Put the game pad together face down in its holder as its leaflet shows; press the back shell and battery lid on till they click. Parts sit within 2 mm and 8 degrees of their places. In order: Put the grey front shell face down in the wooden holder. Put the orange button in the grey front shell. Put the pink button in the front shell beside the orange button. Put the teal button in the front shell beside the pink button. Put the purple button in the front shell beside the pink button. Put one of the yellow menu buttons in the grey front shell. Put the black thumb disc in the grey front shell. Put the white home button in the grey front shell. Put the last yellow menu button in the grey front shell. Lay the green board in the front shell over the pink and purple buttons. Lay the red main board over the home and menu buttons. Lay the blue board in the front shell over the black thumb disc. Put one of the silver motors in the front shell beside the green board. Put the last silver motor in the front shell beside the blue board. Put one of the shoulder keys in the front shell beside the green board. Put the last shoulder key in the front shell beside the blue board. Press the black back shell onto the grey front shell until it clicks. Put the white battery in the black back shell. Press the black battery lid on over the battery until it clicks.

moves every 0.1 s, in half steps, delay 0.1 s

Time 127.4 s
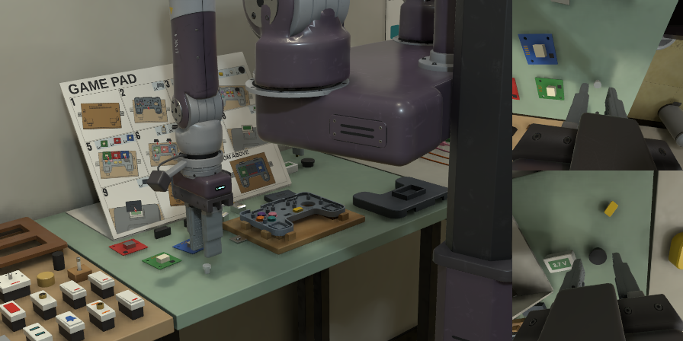C518 R524624661500600501577500564045e539505628 L475621528499600500563500422028e483495519

R501522499
hold
R500500497501500501478
hold
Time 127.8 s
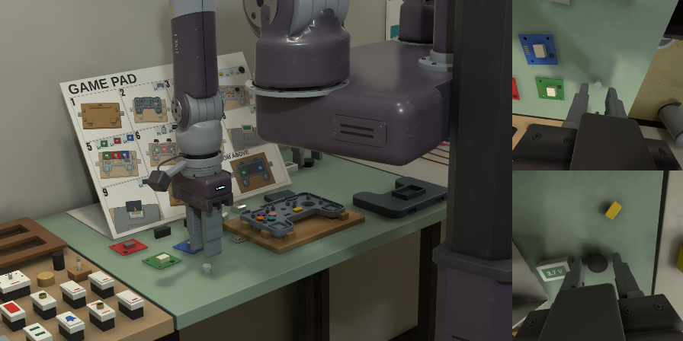C518 R524628661500600501577500564043e538510629 L475621528499600500563500422028e483495519

hold
hold
R501496499
R501486499
R501472496
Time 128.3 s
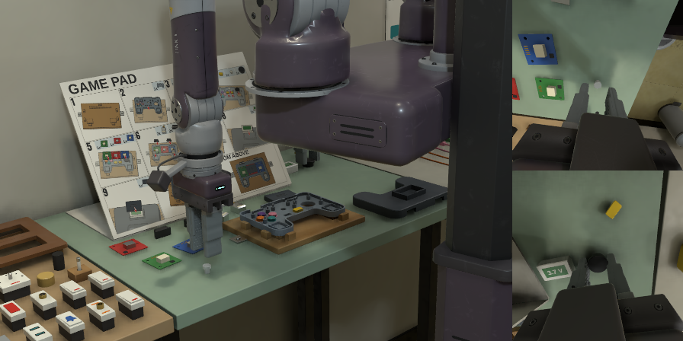C518 R524628661499600501577500564030e538510629 L475621528499600500563500422028e483495519

R499450484
R498434463
R496438426
R493458392
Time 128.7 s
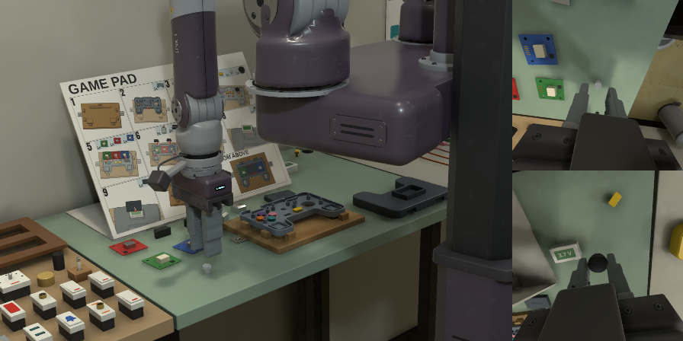C518 R524617656499600502577500564030e538500626 L475621528499600500563500422028e483495519

R492478374
R492492368
R493498365
R493498365
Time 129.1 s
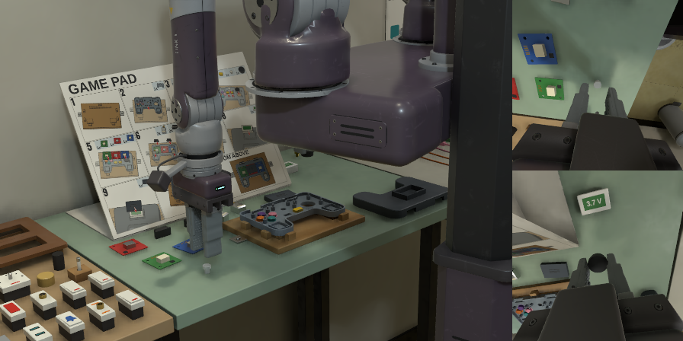C518 R522613630499600502577500564030e533489616 L475621528499600500563500422028e483495519

R494498367499502499500
R494500370
R491504373
R494512381
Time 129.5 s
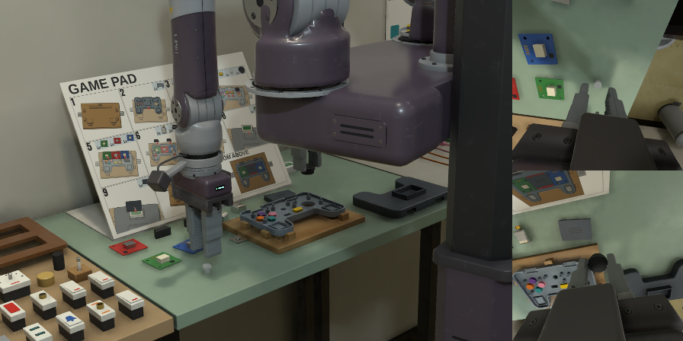C518 R520614602500600502578499563030e522487602 L475621528499600500563500422028e483495519

R497524411
R500532448
R500524477
hold
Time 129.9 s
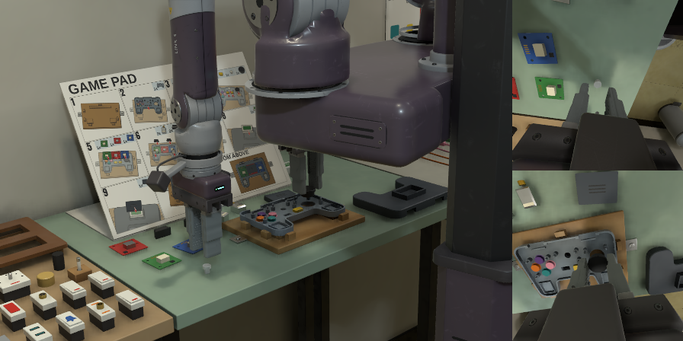C518 R519619586500600501578499563030e513492589 L475621528499600500563500422028e483495519

hold
hold
hold
hold
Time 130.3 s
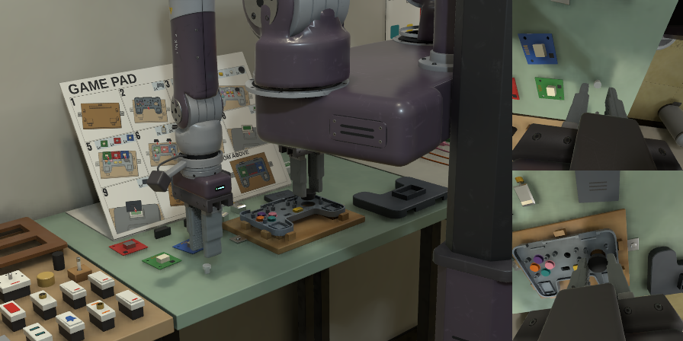C518 R519619585499600501578500563030e513493588 L475621528499600500563500422028e483495519

hold
R501500499
Re480504514
Re480504514
hold
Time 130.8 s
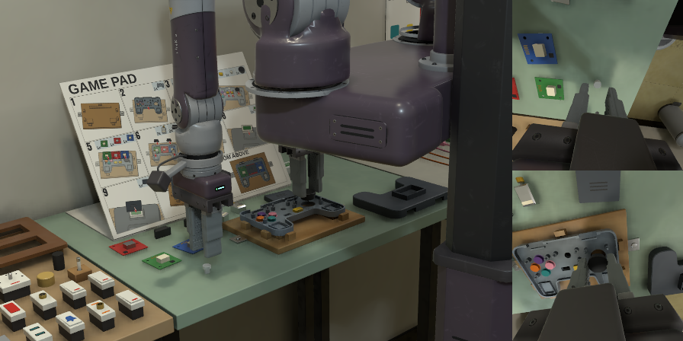C518 R519620585499600500578500563030e512493589 L475621528499600500563500422028e483495519

hold
R503504500 L501516499
R503510500 L501534499
R501512499 L500534500
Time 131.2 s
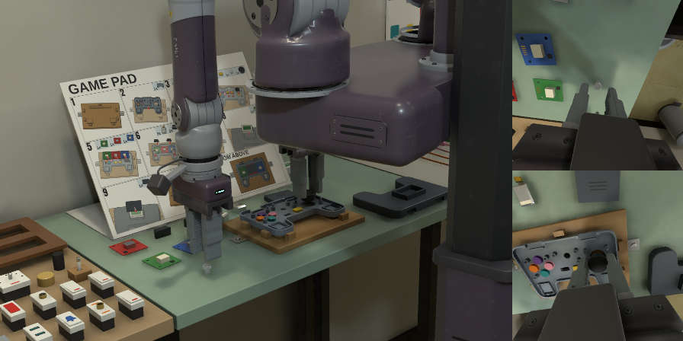C518 R519620586499600501578500563030e510494590 L475624528500600500563500422028e482497520

R501512499 L500522500
R501510499 L501510499
R501506499
R501502499
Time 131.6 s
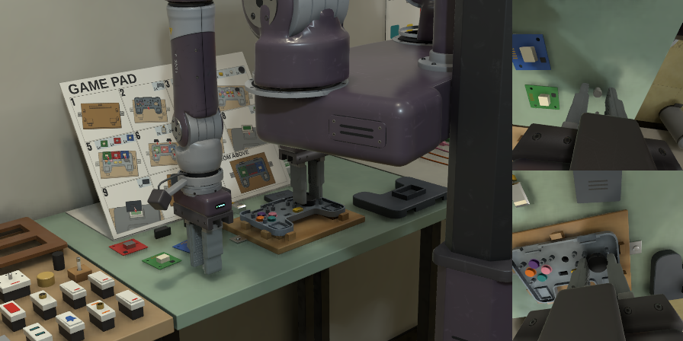C518 R519623586499600501578500563030e510497590 L475629528500600500563500422028e482502520

hold
hold
R501500499500500500510 L501498499501498499480
R501500499500500500504 L501498499
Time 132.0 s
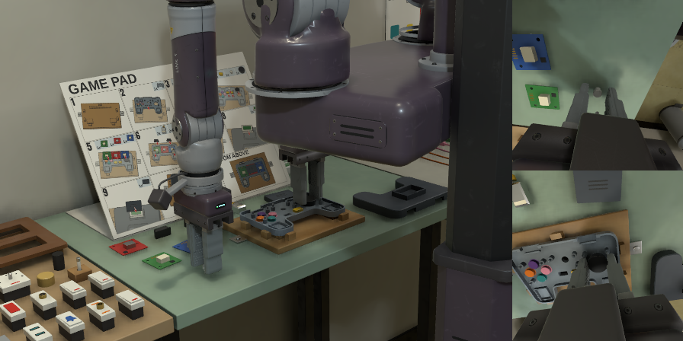C518 R519623585499600501578500563030e510497590 L475628528500600500563500422026e482502520

L501498499500500500500
hold
R501494499 L501492499
R501480499 L500482500
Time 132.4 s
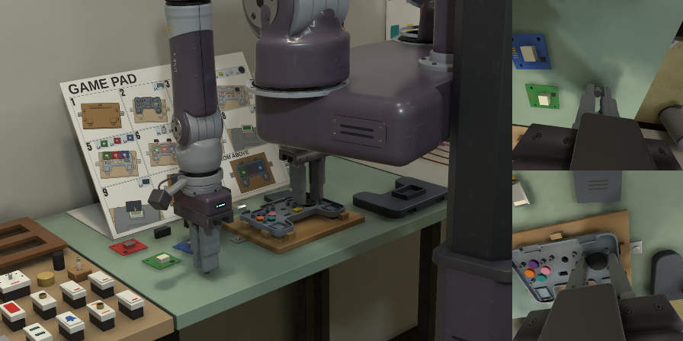C518 R519623585499600501578500563034e510497590 L475628528500600501563500423012e481502521

R501468516500496500500 L506466509
R504460541500490500500 L517448523
R503468575500482500500 L533448549
R504484605500476500500 L552464577
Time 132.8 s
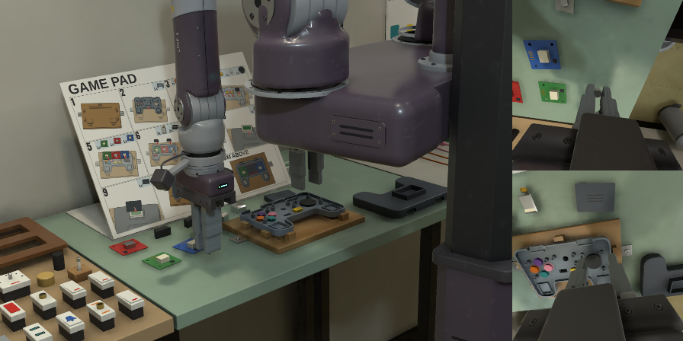C518 R519616591499600501574500567034e513491593 L477620531499600501563501423012e483495522

R504496619500472500500 L562482593
R502502615500472500500 L562496590
R501502602501474499500 L558500580
R500500581501480499500 L544500566
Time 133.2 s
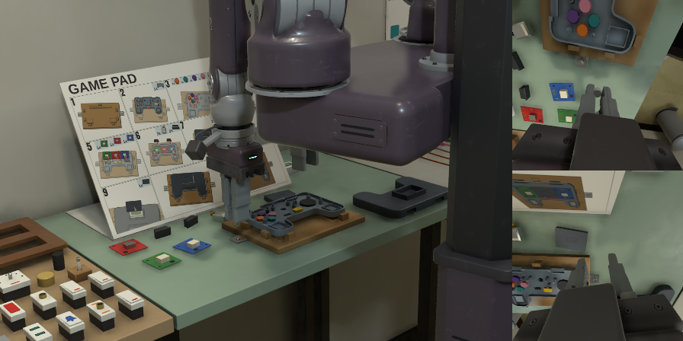C518 R520616616499600500560500580034e524489608 L489616550499600500563500423012e493491535

R500498561501486501500 L535498547
R499498551501488501500 L528498540
R499500548501488501500 L526498539
R502500548500488500500 L526498541
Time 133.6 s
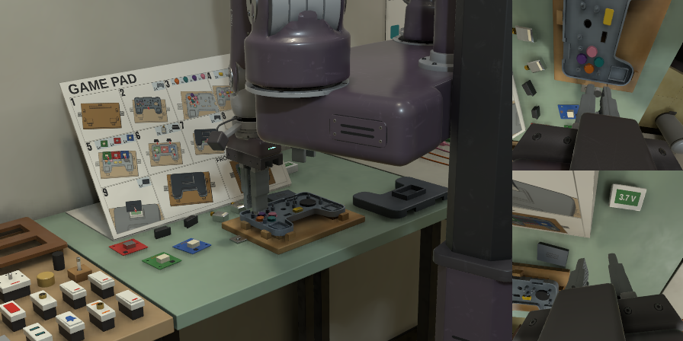C518 R520616629499600501550500586034e529490615 L496616561500600500563500423012e500492540

R502500545500490500500 L525500537
R502500540501490499500 L521502530
R501500535503490500500 L518502527
R501500535501490501500 L519500526
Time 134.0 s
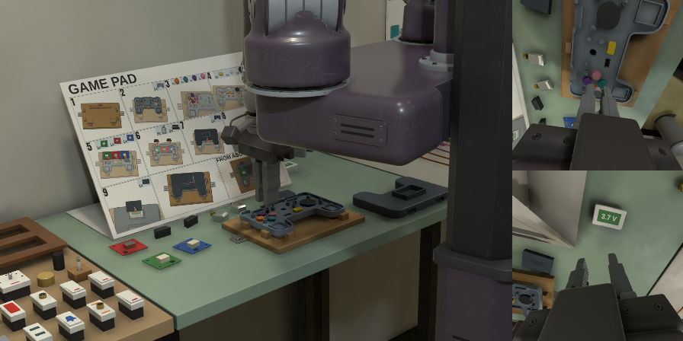C518 R520616639500600500543500590034e532493619 L501617569500600500563500423012e504494543

R502500537500490500500 L521498527
R501500538501492499500 L519500529
R499500559503486500500 L521506530
R500502595501476501500 L522514532
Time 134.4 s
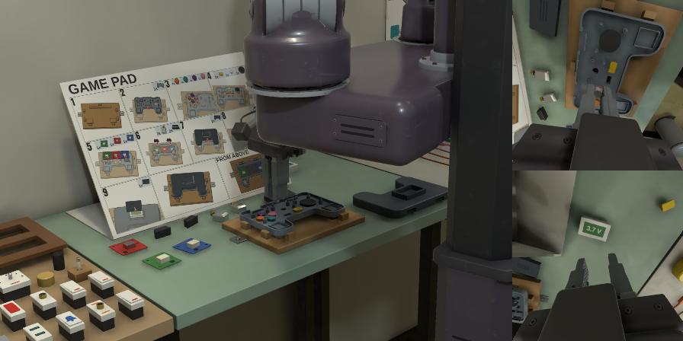C518 R520617648500600500536500593034e534495622 L505617576500600500563500423012e507496546

R504504616500472500500 L517514523
R505508620500472500500 L508506511
R502512598503476500500
R500516566503484500500
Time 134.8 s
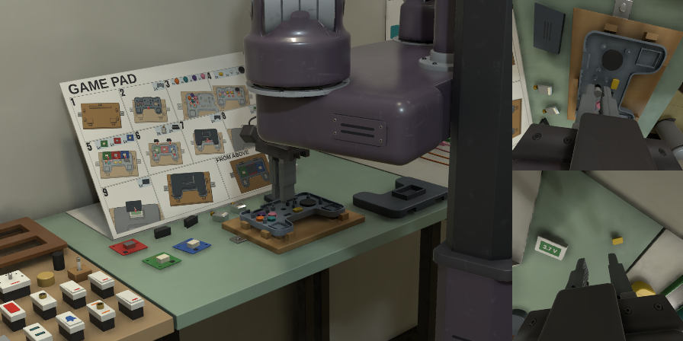C518 R521619672499600499517501599034e539506630 L508619581500600501563500423012e509500548

R499512537 L499498496500502500500
hold
R500500500
hold
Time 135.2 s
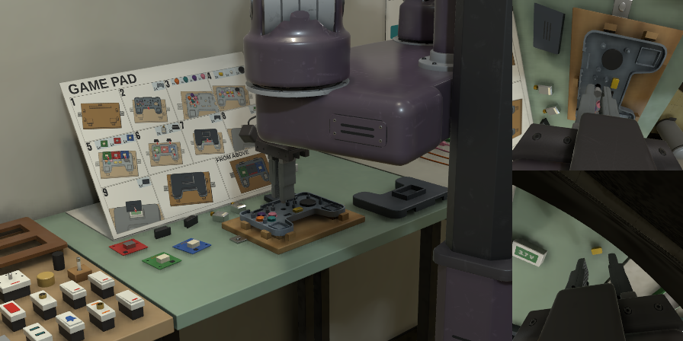C518 R521621679500600500512500599034e540516632 L508619580500600500563500422012e509500548

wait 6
R500496497
hold
hold
R501500496 L500500497
R499516496500502500500 L500506497
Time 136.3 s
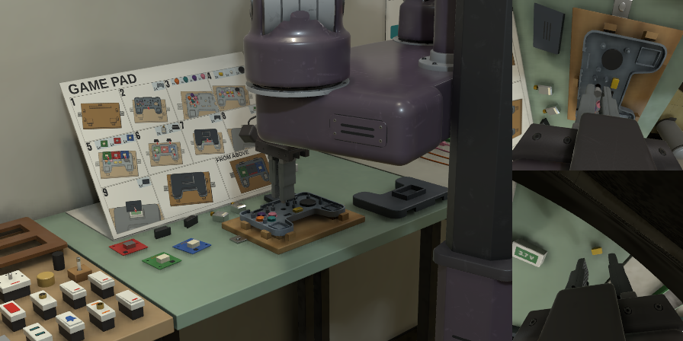C518 R521621679500600501512499599034e540515632 L508619580500600500563500422012e509500548

R499532496501504499500 L499510496
R500532497 L499512496
R500520497 L500512497
R500508497 L501510496
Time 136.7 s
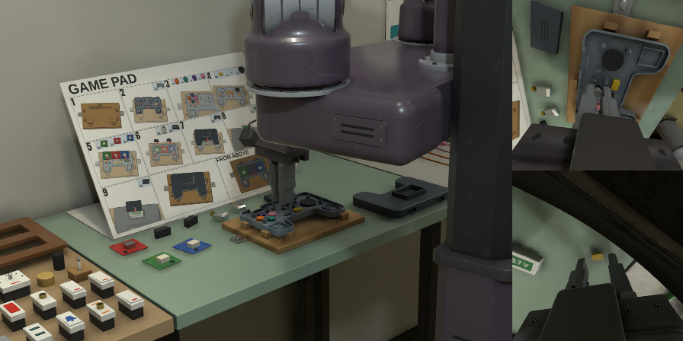C518 R521626679500600501514499599034e540521632 L508621580500600500563500422012e509502549

L500506497
hold
hold
hold
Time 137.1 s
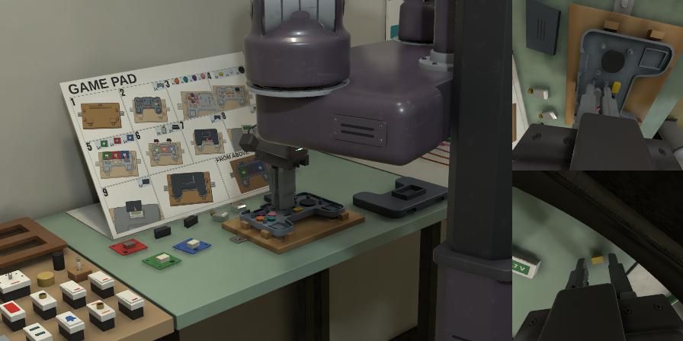C518 R521628679500600501514499599034e540522632 L508623580500600500563500422012e509503549

R500498497500502500477 L500498497501500501510
L500498497501500501505
L500498497500500500500
hold
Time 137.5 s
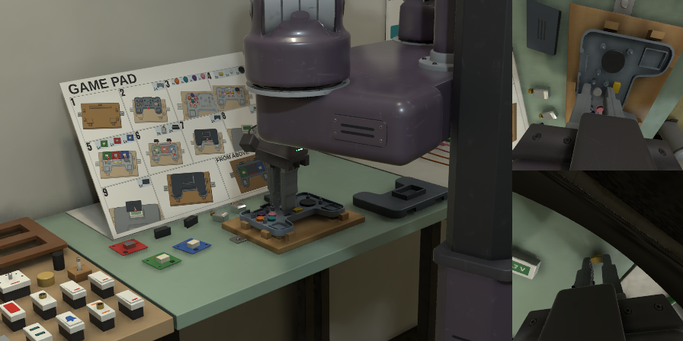C518 R521628679500600501515499599017e540522632 L508623580500600501563501422018e509503549

R501490499 L501492499
R501480499 L501478499
R500460489500502500500 L489466488
R498436472500508500500 L467462468500498500500
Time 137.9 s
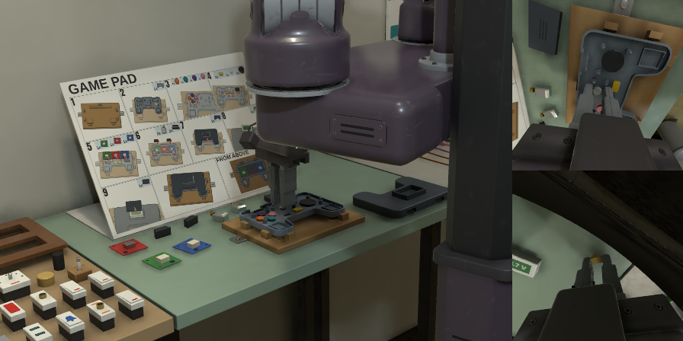C518 R521626679500600501515499599017e540520632 L508621580500600501563501422017e509501549

R494430442500516500500 L440470449500496500511
R489446402500522500500 L418486432500496500500
R490470374497524500500 L405498422500496500500
R488488364497524500500 L401504418500496500500
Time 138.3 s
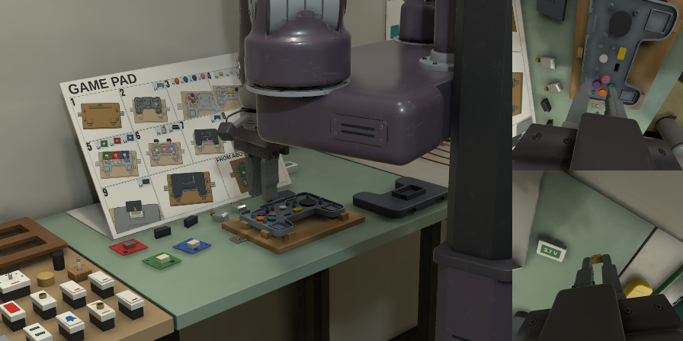C518 R519614668500600502525498597017e537502628 L496616571500600501564501423028e501494543

R487496363497526500500 L401508418499494501500
R488498361497526500500 L401508418499494501500
R490500363497526500500 L404510418499494501500
R490500363497526500500 L404512420500496503500
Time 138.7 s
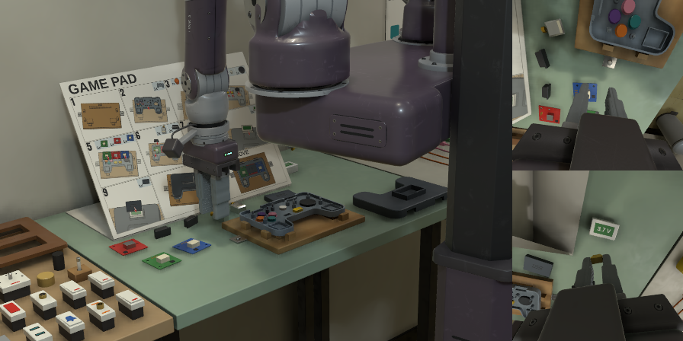C518 R516613639499600502543499590017e530490617 L475617554501600501567500426028e484493535

R487498363499526501500 L419516431500496503500
R487498363500526500500e445488431 L443520449
R490500363499528499500 L468518470
R487498365497528500500 L486508488
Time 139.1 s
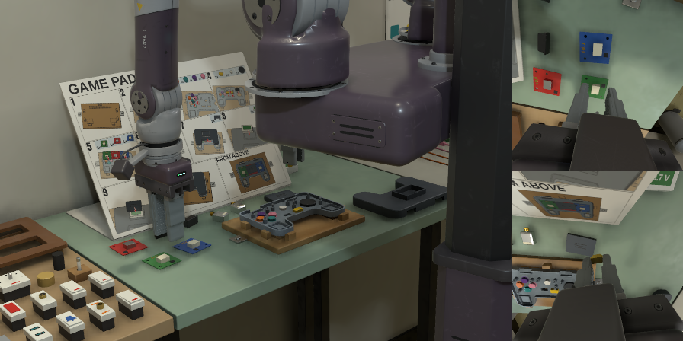C518 R514613610499600502559499580017e520487604 L458621540501600502569501428028e471496526

R488500367499526501500
R490506368499524501500 L501498499
R492520391496520501500
R494532428496514501500
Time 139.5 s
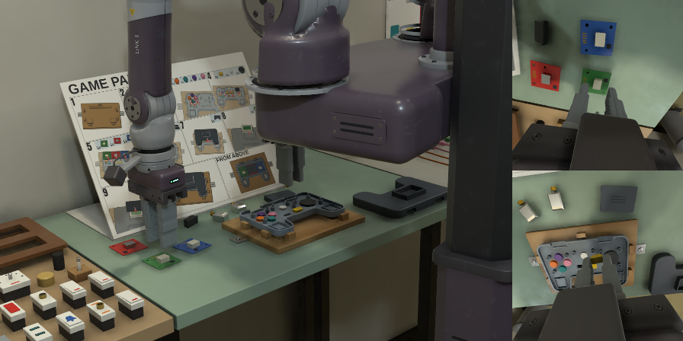C518 R511614581499600502574499567017e510487580 L457622538500600501569501428028e469497526

R496530462
R500516486
hold
R501498499
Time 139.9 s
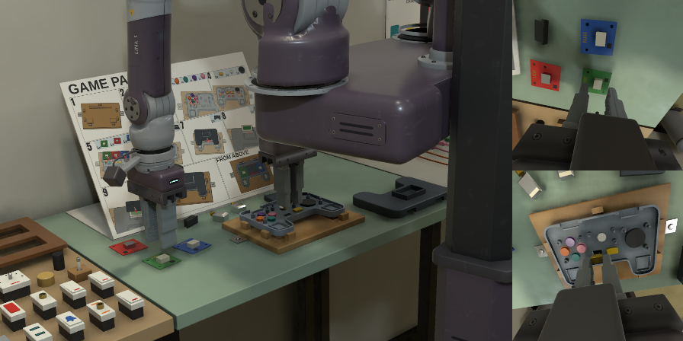C518 R510619571499600500578500563017e506493572 L456622538500600501569501428028e469497526

L501498499
R501502499 L501508499
R501508499 L500526500499500501500
R501512499500498500500 L500534500
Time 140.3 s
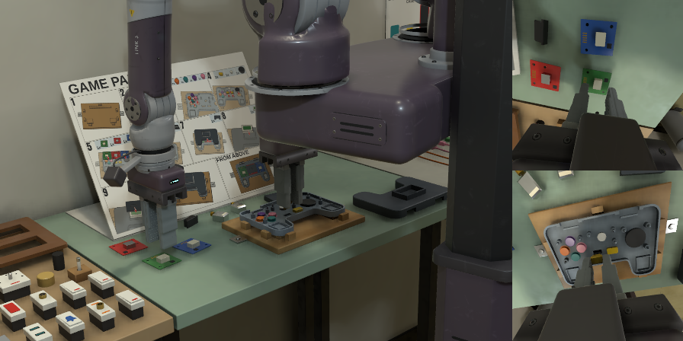C518 R510620571499600500578501563017e506493572 L456623538500600501569501428028e469498526

R503512500 L503528500
R503510500 L504516499
R501508499
R501506499 L501500499
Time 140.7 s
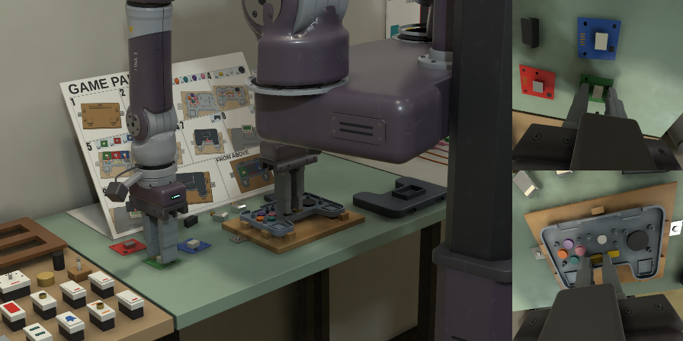C518 R510622571499600500577501563017e505496572 L456629538499600500569501428028e468503527

hold
hold
hold
hold
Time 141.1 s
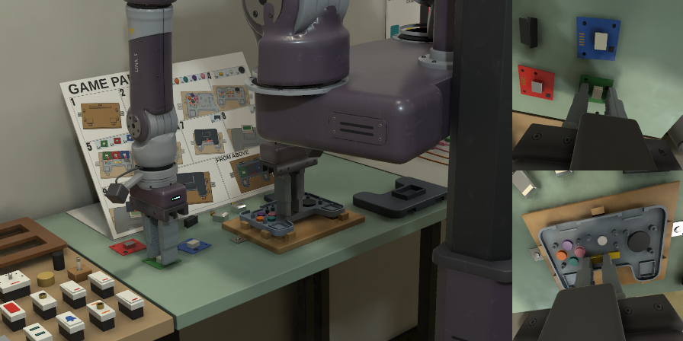C518 R510623571499600500577500563017e505497572 L456629538499600500569501428028e468504527

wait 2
R503498500 L503496500
hold
R503500500
R503500500
hold
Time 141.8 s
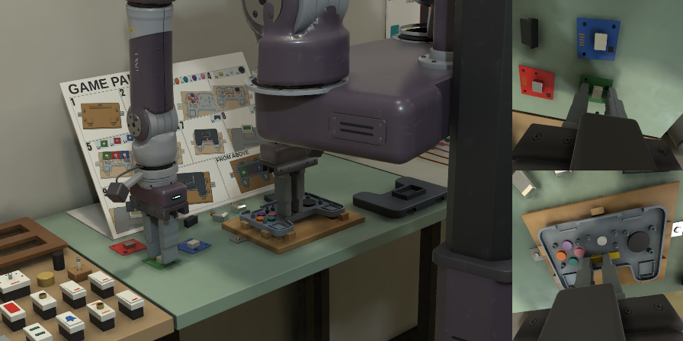C518 R510623571499600500577501563017e505497572 L456629539499600500569501428028e468503527

R503498500500500500510 L501500499500500500480
R503498500500500500504
hold
hold
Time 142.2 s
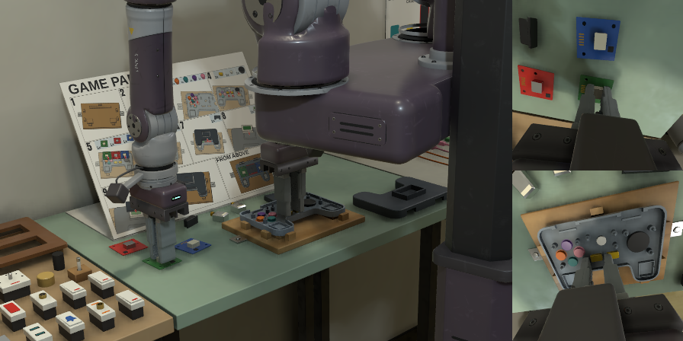C518 R510623571499600500577501563021e505497572 L456629538499600500569501428013e468504527

R501498499 L501496501
R501486499 L503486500
R504472504 L506474503
R521460522500494500500 L525460515
R543454545500484500513 L549452531499502499500
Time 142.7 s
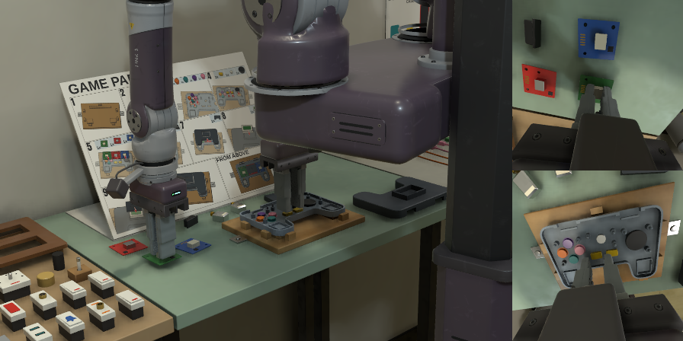C518 R510620572499600500577501563021e506494572 L457626539499600501569501428013e469501527

R565464570500478500500 L577460551499504499500
R582478591500474500500 L598472567500506500500
R589488601500472500500 L608480574501506499500
R590490599501472499500 L610482574500506497500
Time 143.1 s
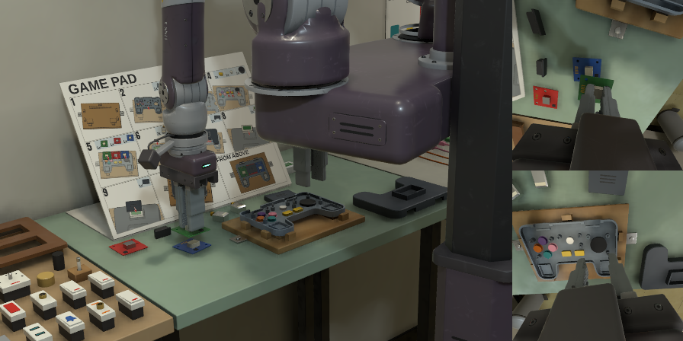C518 R522613586499600500567501574034e517487590 L471618549499600500567501426013e482493534

R589492598504472499500 L609484573500506497500
R585496591504472499500 L601490567
R565504570503480497500 L580500551503504497500
R542512546503488497500 L555510534
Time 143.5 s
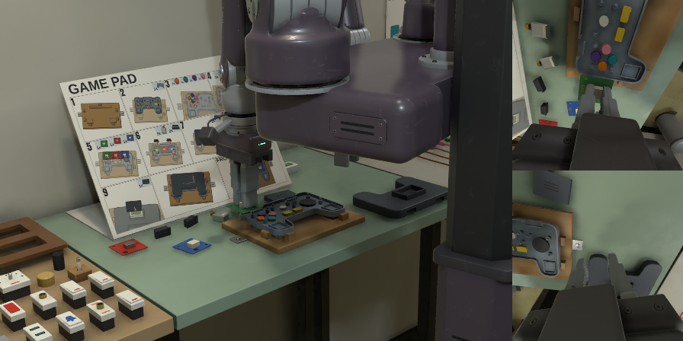C518 R541612607498600500550501586034e540485612 L493615565499600500565501424013e499492542

R519510523503494497500 L525510515
L507504504
hold
hold
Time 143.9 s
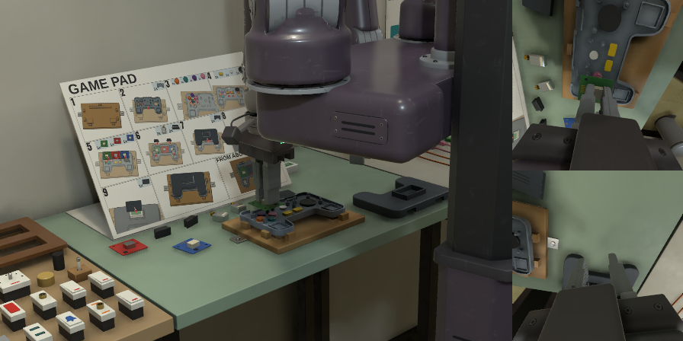C518 R547614614499600500545500589034e546487617 L501617569500600501564501423013e504494544

hold
hold
L500504497
L499512496
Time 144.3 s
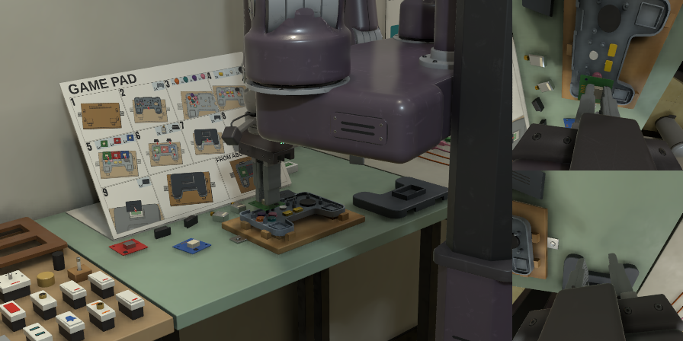C518 R547614614499600501545500589034e546487616 L501617569500600501564501423013e504494544

L497514497
L497514497500500500500
L500512497
L501508496
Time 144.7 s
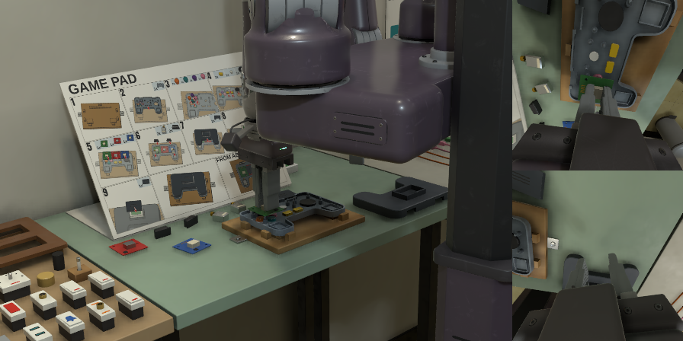C518 R547614614499600501545500589034e546487616 L500620569500600501564500423013e504497545

L500504497
L501500499500500500500
hold
hold
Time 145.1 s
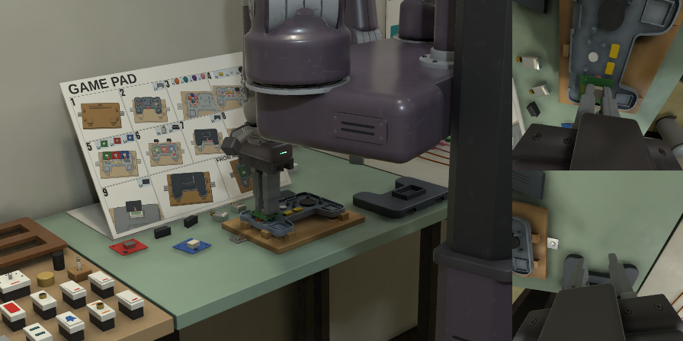C518 R547614614499600501545500589034e546487616 L500621569500600500564500423013e504498546

hold
L499498499500500500510
L499498499500500500504
hold
hold
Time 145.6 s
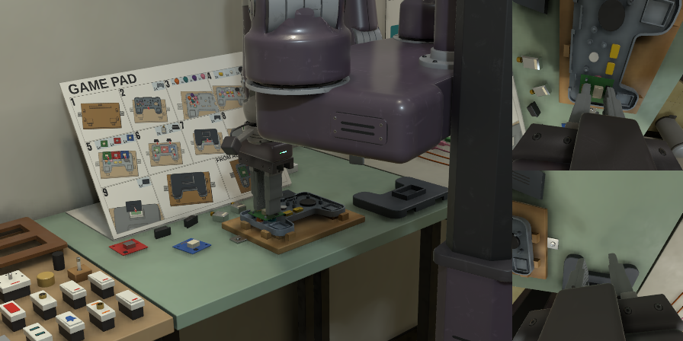C518 R547614614499600501545500589034e546487616 L500621569500600500564500423018e504498546

L500496497
L500486497
L496472496
L476466490
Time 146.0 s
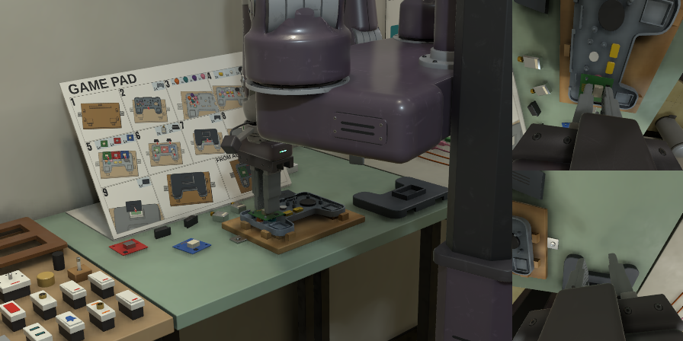C518 R547614614499600501545500589034e546487616 L500620569500600500564500423017e504497546

L448466484500500500511
L416482476
L393498473
L383508468
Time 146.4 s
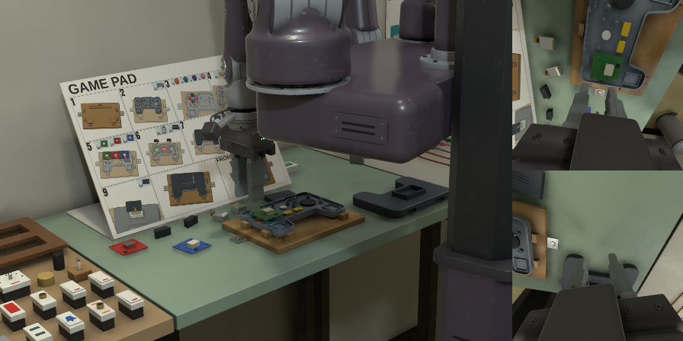C518 R547614614499600501545500589034e546487616 L490614566500600501564500423028e496492542

L383512468
L383514468
L383514468
L385514467
